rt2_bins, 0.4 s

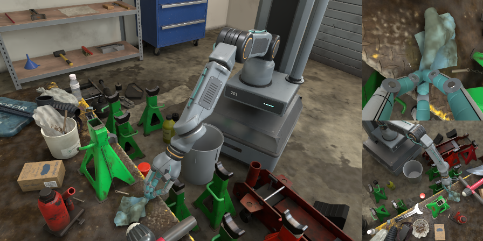R 828 -45 308, 53 -20 -82, -10 -98 18, 0, tips 0 -6 148, 7 2 149, -8 6 149. Camera 1205 296 980, -68 -43 -60, -56 83 4

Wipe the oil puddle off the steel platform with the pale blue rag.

0 125 114 128 129 129 128 252 128 128 128 128 128 128 128 128 128
